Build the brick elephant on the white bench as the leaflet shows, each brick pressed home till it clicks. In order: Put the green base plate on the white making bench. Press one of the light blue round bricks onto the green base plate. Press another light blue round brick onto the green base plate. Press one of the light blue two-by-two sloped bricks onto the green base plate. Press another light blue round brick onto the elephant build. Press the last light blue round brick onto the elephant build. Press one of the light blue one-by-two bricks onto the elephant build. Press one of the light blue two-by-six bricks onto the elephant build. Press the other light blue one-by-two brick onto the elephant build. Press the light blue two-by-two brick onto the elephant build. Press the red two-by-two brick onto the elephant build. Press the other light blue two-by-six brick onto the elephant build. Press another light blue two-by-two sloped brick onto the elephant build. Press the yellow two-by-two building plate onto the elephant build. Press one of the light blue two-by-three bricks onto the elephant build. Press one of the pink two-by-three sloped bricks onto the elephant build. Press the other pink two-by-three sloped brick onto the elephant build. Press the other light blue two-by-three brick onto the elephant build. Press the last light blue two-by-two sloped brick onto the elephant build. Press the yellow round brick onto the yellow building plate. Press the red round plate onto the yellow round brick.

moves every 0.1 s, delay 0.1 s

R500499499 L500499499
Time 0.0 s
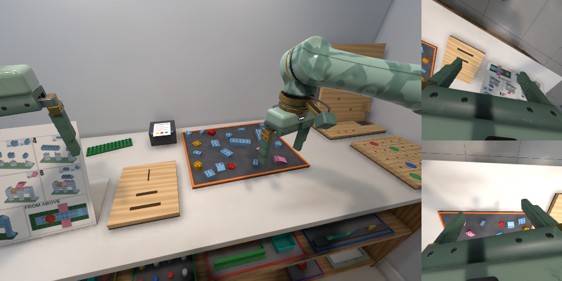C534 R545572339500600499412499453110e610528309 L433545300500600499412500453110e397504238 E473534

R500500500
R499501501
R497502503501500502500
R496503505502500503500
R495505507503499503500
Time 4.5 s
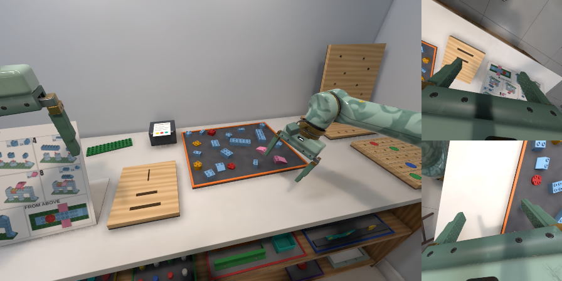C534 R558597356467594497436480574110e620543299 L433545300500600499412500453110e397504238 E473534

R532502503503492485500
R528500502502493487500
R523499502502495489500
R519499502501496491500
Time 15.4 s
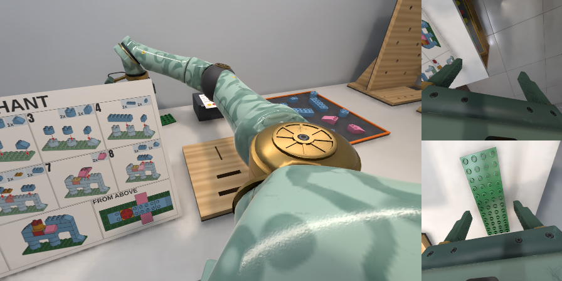C539 R441588392500600500448500586082e506543361 L415542226500600500472500404110e428496156 E427539

R501500500
R501503499
R501507498
R501512499
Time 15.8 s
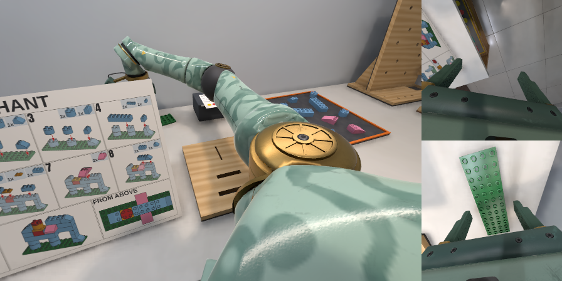C539 R441589392500600500448500586082e506544361 L415542226500600500472500404110e428496156 E427539

R500513499
R500512499
R500510500
R501507500
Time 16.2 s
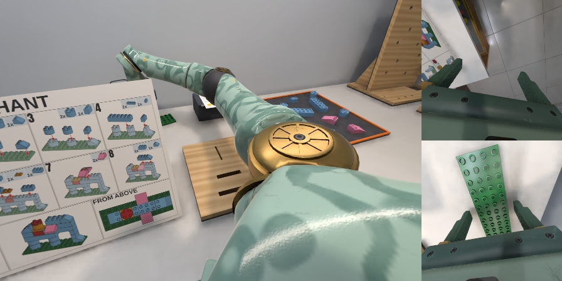C539 R441594391500600500448500586082e506546361 L415542226500600500472500404110e428496156 E427539

R501504500
hold
hold
R501499499500500500460
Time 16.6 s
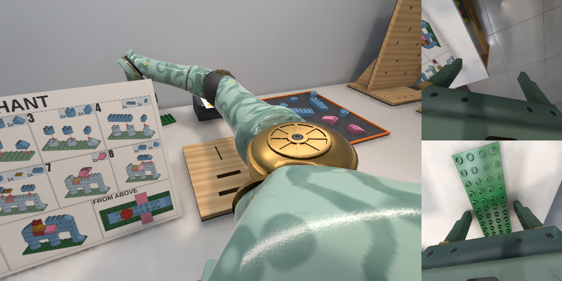C539 R441597391500600500448500586082e507547361 L415542226500600500472500404110e428496156 E427539

R501499499500500500460
R500499500500500500460
R500499500500500500490
R500499500500500500490
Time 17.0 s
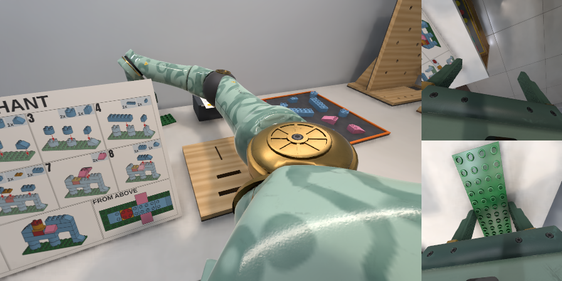C539 R441597391500600500448500586063e507547361 L415542226500600500472500404110e428496156 E427539

R501499500500500500490
hold
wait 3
R500487499
R501473499
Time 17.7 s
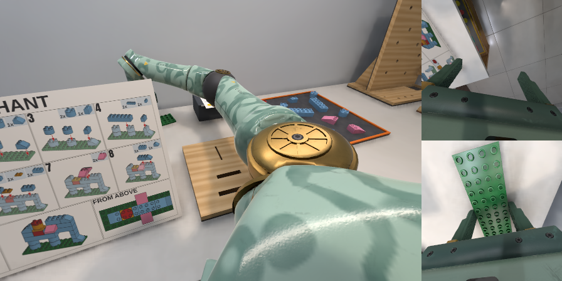C539 R441596391500600500448500586063e507547361 L415542226500600500472500404110e428496156 E427539

R506461496500505500500
R512455492500511500500
R521458485500514500500
R531465478500516500500
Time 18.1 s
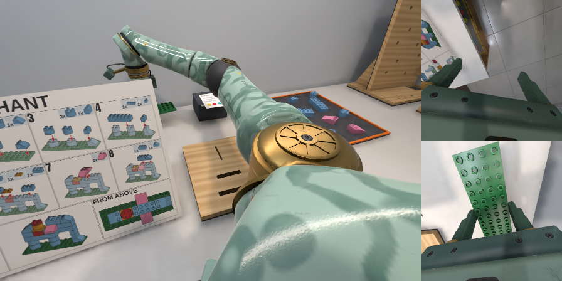C539 R445579389500600501458499591063e509541362 L415542226500600500472500404110e428496156 E427539

R540478474499516500500
R545488474499515500500
R549493477499515500500
R551494481499515500500
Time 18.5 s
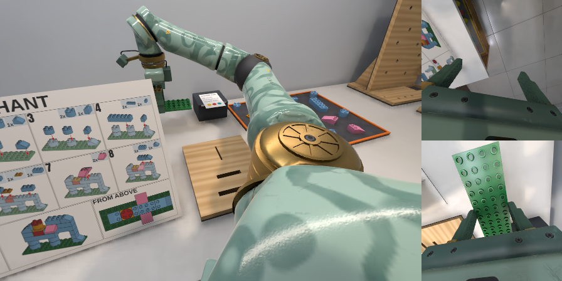C539 R462571379499600501480499598063e527538363 L415542226500600500472500404110e428496156 E427539

R553495484499515499500
R554496486499515499500e549501488
R554498487499515500500e548505484
R554499488499515500500e549501479
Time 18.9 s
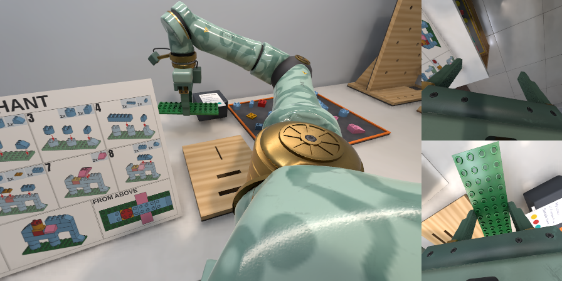C539 R485569372500600501502499600063e550538360 L415542226500600500472500404110e428496156 E427539

R555499488499515499500e549493474
R555499488499515499500
R553500488500515500500
R553502488500515500500
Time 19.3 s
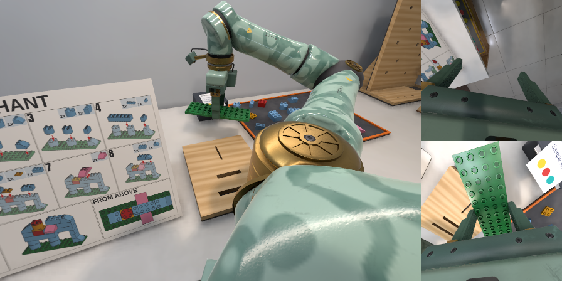C539 R509569368499600500525500597063e572538349 L415542226500600500472500404110e428496156 E427539

R553502489499515499500
R549502489499514499500
R538501492500511499500
R527501494500507499500
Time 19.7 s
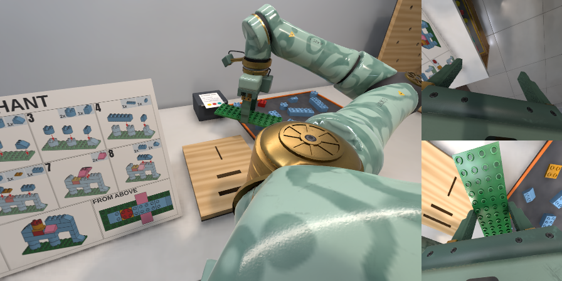C539 R530570363499600500545500589063e589538332 L415542226500600500472500404110e428496156 E427539

R514500497
R505500499500501500500
hold
hold
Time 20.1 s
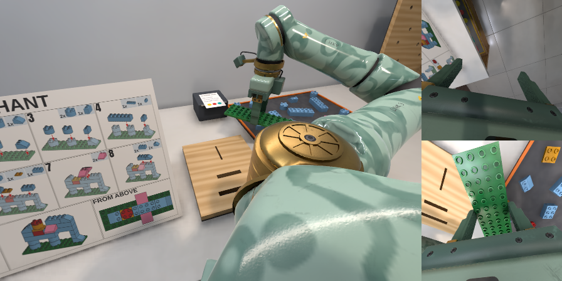C539 R535570362500600500549500587063e593538325 L415542226500600500472500404110e428496156 E427539

hold
B495496497
B487490491
B479484486
B471478481
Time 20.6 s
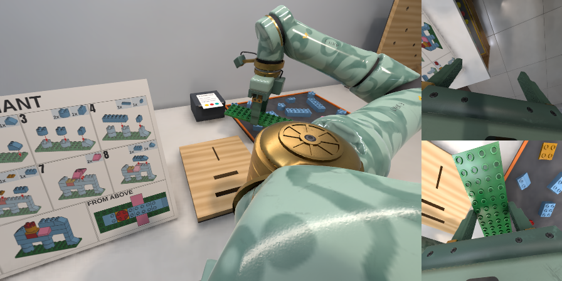C539 R535570362500600500549500587063e594538325 L415542226501600500472500404110e429496156 E427539

B466475478
B464473476
B464473475
B467475478
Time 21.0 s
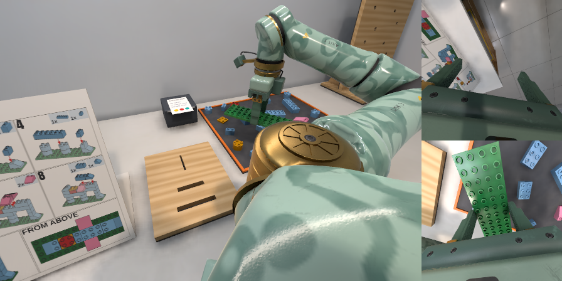C539 R535570362500600500549500587063e593538325 L415542226500600500472500404110e428496156 E427539

B472479482
B479484486
B488490491
B494495496
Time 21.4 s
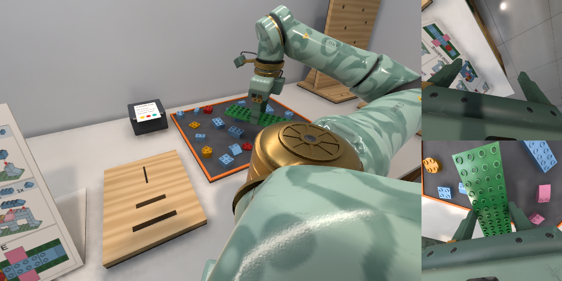C539 R535570362500600500549500587063e593538325 L415541226500600500472500404110e428496156 E427539

B493494495
B487487490
B480480485
B475474481
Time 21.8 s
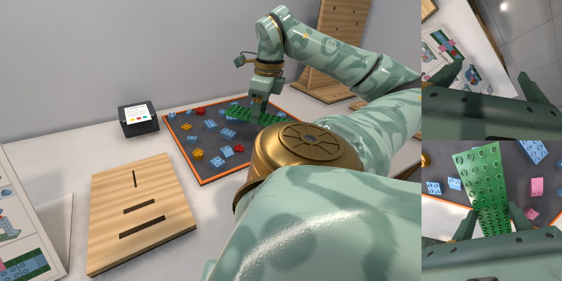C539 R535570362500600500549499587063e594538326 L415542226501600500472500404110e429496156 E427539

B471471478
B469469477
B469469477
B472472479
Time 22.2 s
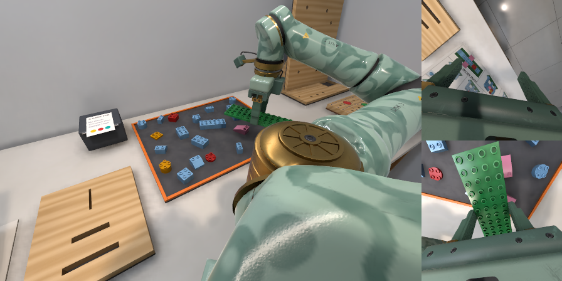C539 R535570362500600500549500587063e593538325 L415542226500600500472500404110e428496156 E427539

B476476482
B483483487
B489489492
hold
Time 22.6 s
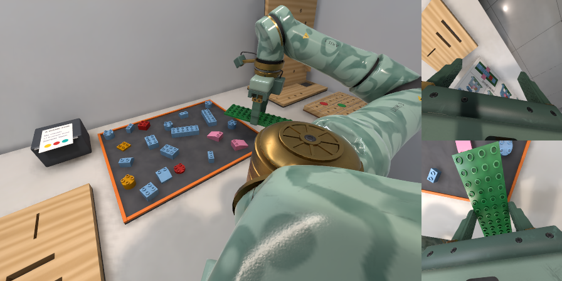C539 R535571362500600500549500587063e593538325 L415542226500600500472500404110e428496155 E427539

hold
hold
hold
hold
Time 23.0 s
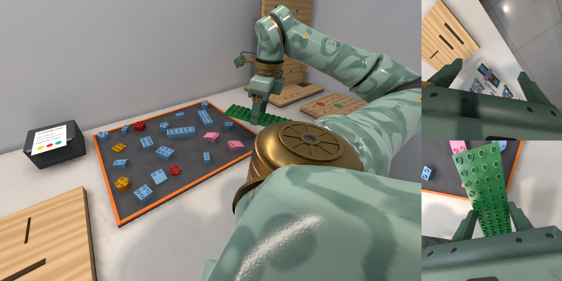C539 R535570362500600500549500587063e593538325 L415542226500600500472500404110e429496156 E427539

hold
R503502509500503500500
R507505521500506500500
R510508532500509500500
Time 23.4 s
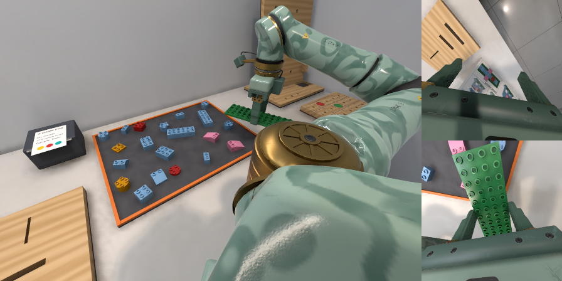C539 R535571364500600500551500586063e593538326 L415542226500600500472500404110e428496156 E427539

R511509539501511500500e492503513
R513512543501513500500e490505515
R513514544501513500500e488505517
R513515544501513499500e487506517
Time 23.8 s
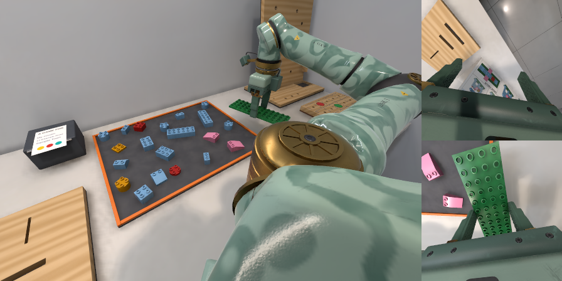C539 R540575380500600499564501577063e590539331 L415542226500600500472500404110e428496156 E427539

R513517543501514499500
R512521540501514500500
R510522533502512500500
R506521520502508500500
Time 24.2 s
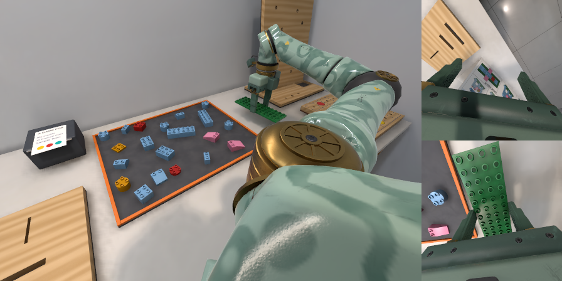C539 R545583399500600499578501562063e583541339 L415541226500600500472500404110e428496156 E427539

R503519509501505500500
R501516502e498512502
R500513500
R500510500
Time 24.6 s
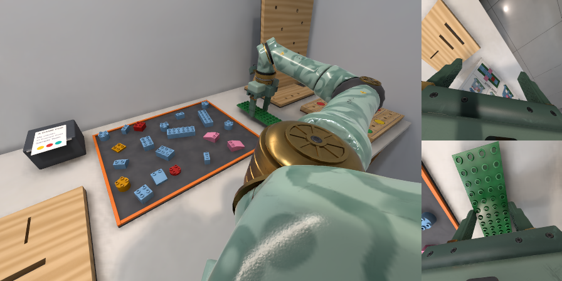C539 R547592404500600500583500555063e581545341 L415541226500600500472500404110e428496156 E427539

R500508500
R500506499
R501505499
R501504500
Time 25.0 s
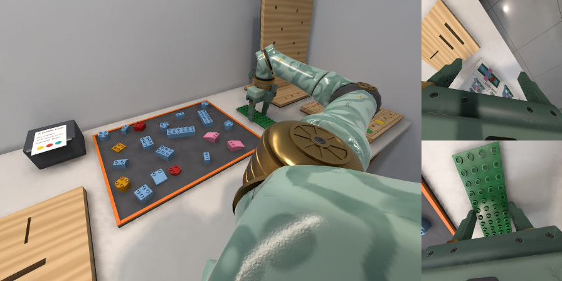C539 R547596404500600500584500555063e581547341 L415541226500600500472500404110e428496156 E427539

R500504500
hold
hold
R500503500500500500526
R500500500
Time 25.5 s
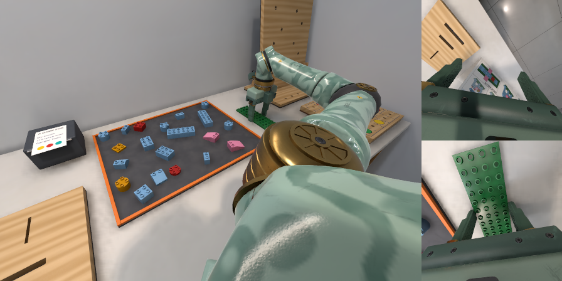C539 R547597404500600500584500555063e581548341 L415542226500600500472500404110e428496156 E427539

R500492500
R499482500
R496471497500497500500
R489465493500495500500e499486502
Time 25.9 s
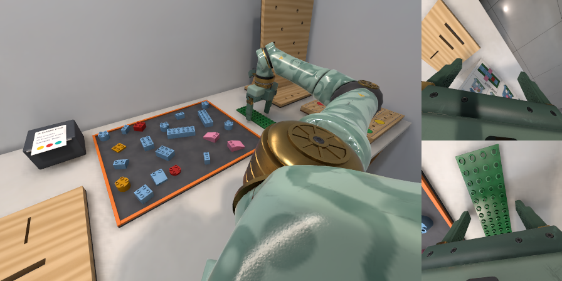C539 R547593404500600500583500555089e581545341 L415541226500600500472500404110e428496156 E427539

R476474485500493500500e499494501
R466489479500492500469
R460497476500492500500
R460500475500492500500
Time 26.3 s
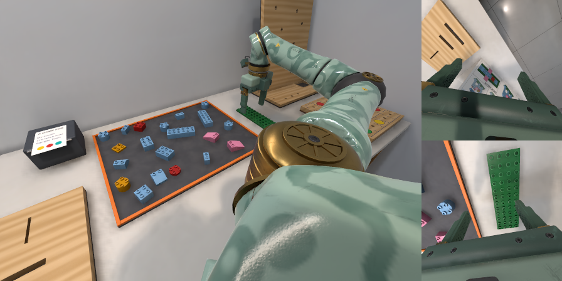C539 R537583398500600500578500563085e580542342 L415542226500600500472500404110e428496156 E427539

R462503476499492501500
R466506479499493501500e491507508
R474508484500494500500e493508506
R484508490500496500500
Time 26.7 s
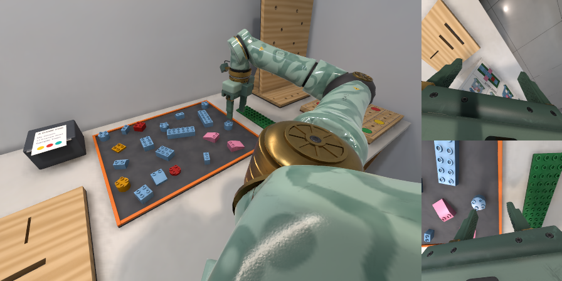C539 R520584388500600500570500572058e577544344 L415542226500600500472500404110e428496156 E427539

R492506495
R498502498499499501500
hold
hold
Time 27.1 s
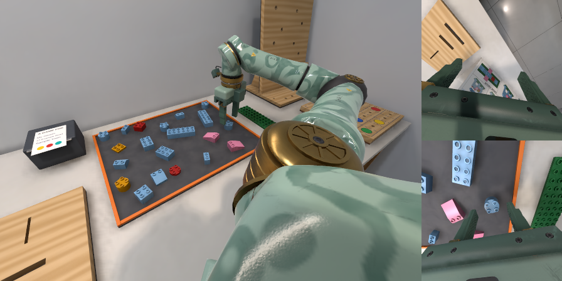C539 R516587385500600500567500575058e575545346 L415542226500600500472500404110e428496156 E427539

hold
hold
R501499500
hold
R501500500
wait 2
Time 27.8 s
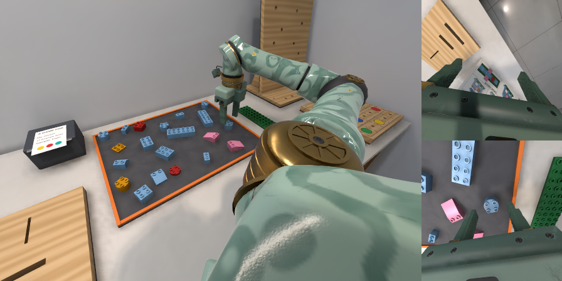C539 R516587385500600500567500575058e576545345 L415542226500600500472500404110e428496156 E427539

hold
R500506499
R500513499
R500515499
R500513499
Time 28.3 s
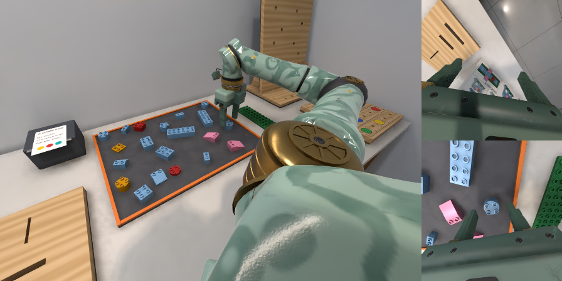C539 R516590385500600500567500575058e576546345 L415542226500600500472500404110e428496156 E427539

R500508500
R500503500
hold
hold
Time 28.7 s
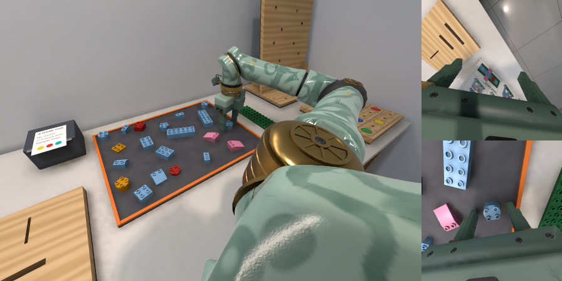C539 R516594385500600500567500575058e576547345 L415542226500600500472500404110e428496156 E427539

R501500500501500500460
R501500500501500500460
R500500500500500500460
R500499499500500500469
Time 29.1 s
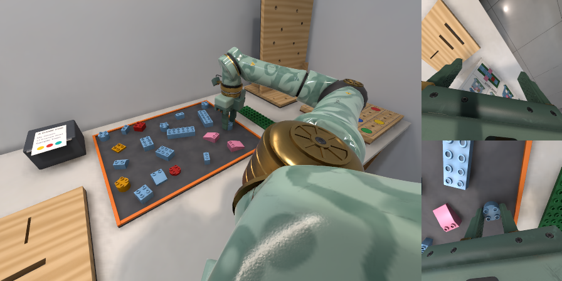C539 R516594385500600500567500575031e576547345 L415542226500600500472500404110e428496156 E427539

hold
hold
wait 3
R501489500
R502478502e498495502
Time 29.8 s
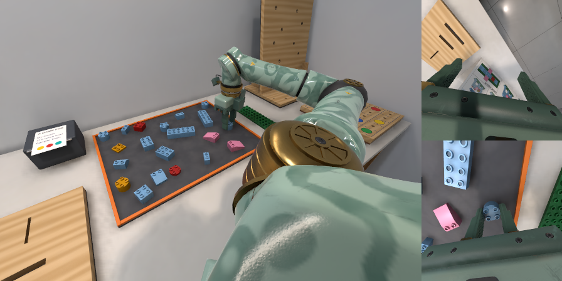C539 R516594385500600500567500575030e576547345 L415542226500600500472500404110e428496156 E427539

R507472509500503500500e497492503
R513473519499507500500e496489504
R520482530499508500500e496490504
R526494537500507499500e494493505
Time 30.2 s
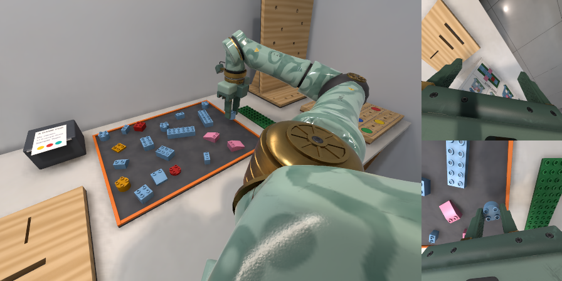C539 R519583389500600500570500571030e575543346 L415541226500600500472500404110e428496156 E427539

R528500540501507499500e493496505
R527503540501507499500
R526505537501507499500
R524508534501507500500
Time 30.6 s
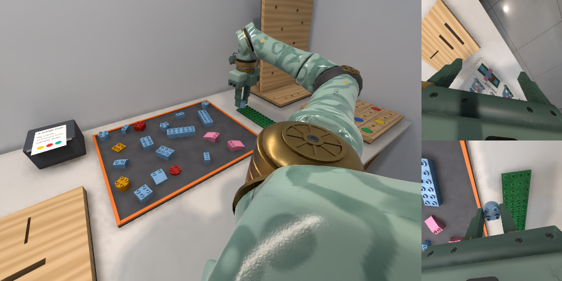C539 R530582406500600499578501563030e572540349 L415541226500600500472500404110e428496156 E427539

R517511524501506500500
R510512513502504499500
R505508506
hold
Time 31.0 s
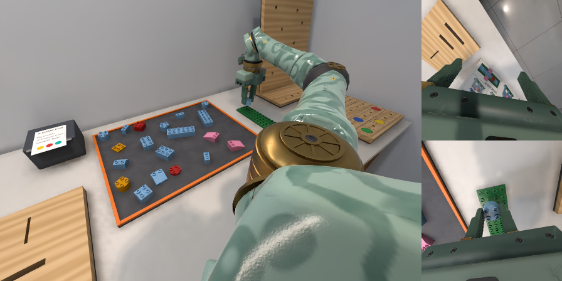C539 R537586417500600499583500556030e567540352 L415541226500600500472500404110e428496155 E427539

hold
hold
R500503500500500501500
R500507500501500501500
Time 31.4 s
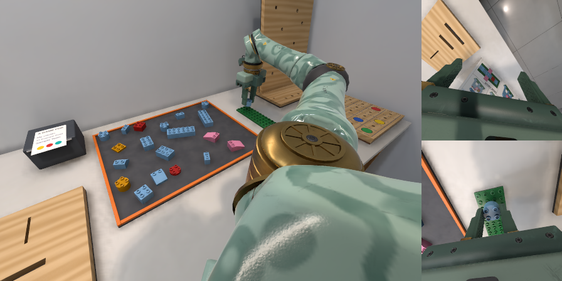C539 R538587418500600500583500556030e567540352 L415541226500600500472500404110e428496156 E427539

R500508500
R500507499
R501507499e501508499
R501507500e500507500
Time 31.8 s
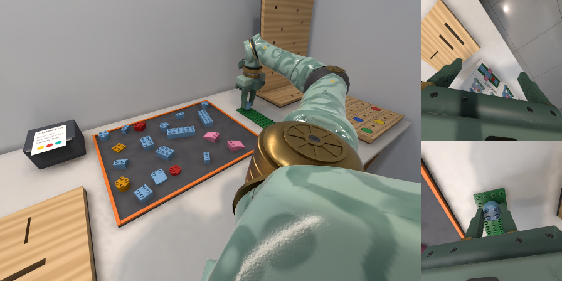C539 R538591418500600501583500556030e568542351 L415541226500600500472500404110e428496156 E427539

R500505500
R500502499
hold
R501500499
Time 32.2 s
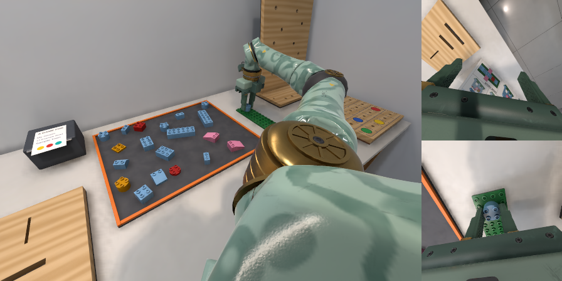C539 R538593418500600501583500556030e568544351 L415542226500600500472500404110e428496156 E427539

R501500500
R501500501
R500501501
R499501501
R498501500
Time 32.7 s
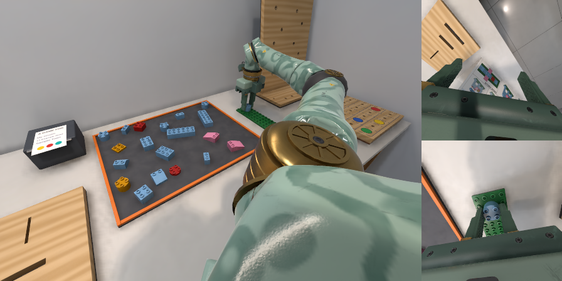C539 R538593418499600501583500556030e568544351 L415542226500600500472500404110e428496156 E427539

R499501498
R501502498
R502504500
R502507500
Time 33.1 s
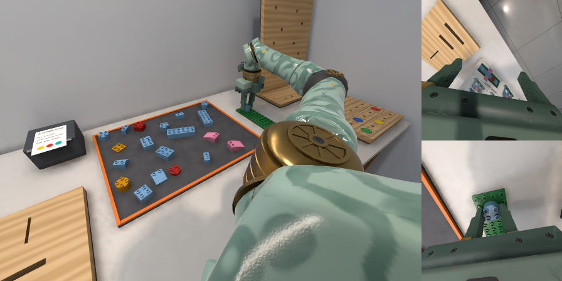C539 R537593418499600502583500556030e568544351 L415542226500600500472500404110e428496156 E427539

R501509500
R501508500
R501507500
R502504500
